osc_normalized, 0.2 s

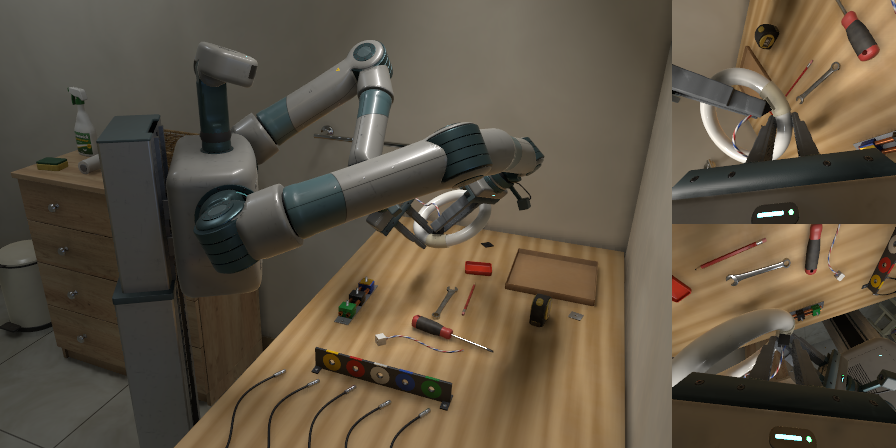R 576 27 972, -57 34 -75, -76 -56 33, 29. L 546 52 931, 68 18 -71, -67 -24 -71, 29. Base. Camera 96 -1220 1553, 16 90 -40, 98 -18 -1

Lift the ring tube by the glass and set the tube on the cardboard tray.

[0.028, -0.008, 0.056, 0.008, 0.011, 0.012, 0.54, 0.000, 0.000, 0.000, 0.000, 0.000, 0.000, 0.99, 0.000, 0.000, 0.000]
